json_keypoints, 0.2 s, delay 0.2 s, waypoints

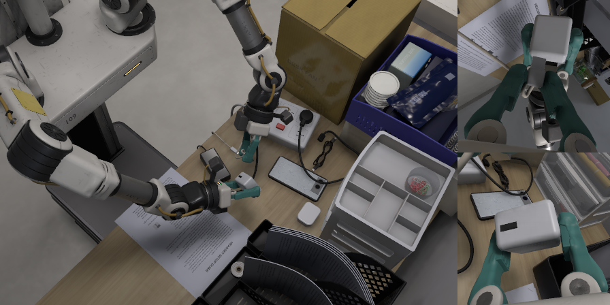R 561 60 158, 44 84 -33, 78 -18 60, 45. L 519 102 216, 20 -59 -78, 71 -46 53, 14. Camera 842 -348 1224, -31 37 -88, 75 66 1
{"right": {"points": [508.5, -40.0, 197.7, 535.8, 66.1, 138.9, 586.8, 54.5, 178.1]}, "left": {"points": [494.6, 172.9, 309.8, 530.7, 94.1, 225.2, 506.8, 109.4, 207.4]}}

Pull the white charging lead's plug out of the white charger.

{"right": {"points": [501.0, -60.9, 212.1, 524.7, 31.2, 133.8, 560.8, 40.5, 175.8]}, "left": {"points": [473.3, 175.1, 278.7, 503.1, 113.1, 179.9, 494.4, 128.0, 169.9]}}
